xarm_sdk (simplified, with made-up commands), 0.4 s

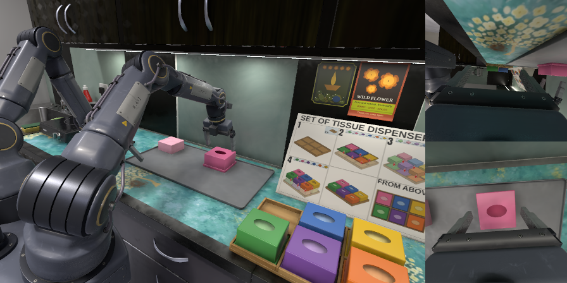R 696 -101 99, 30 1 -95, 4 -100 0, 110. L 384 105 70, 1 -88 -47, 100 2 0, 110. Base. Camera -81 -565 462, 78 51 -36, 55 -83 3
right.set_servo_cartesian([696.1, -100.6, 98.7, 179.9, -17.4, 2.1])
right.set_gripper_position(850)
left.set_servo_cartesian([384.3, 105.4, 69.9, -179.6, 62.0, 91.4])
left.set_gripper_position(850)
base.move(0.0, 0.0, 0.0)

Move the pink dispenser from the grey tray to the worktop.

right.set_servo_cartesian([696.8, -101.4, 67.0, 179.9, -17.4, 2.1])
left.set_servo_cartesian([384.4, 105.4, 69.9, -179.6, 61.9, 91.4])
base.move(0.1, 0.0, 0.0)
